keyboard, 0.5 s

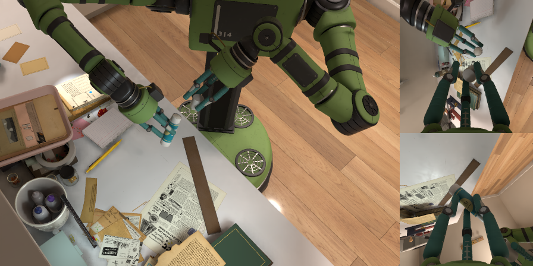R -34 883 551, 56 83 -5, 13 -2 99, 33. L 37 767 567, -64 72 -25, 20 47 86, 33. Camera 1024, 5 85 52, 100 -6 0

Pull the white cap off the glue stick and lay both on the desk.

R> a18 f17 s20 k10 q12 j13 x33 L> d47 f55 s53 i4 q14 l2 x33
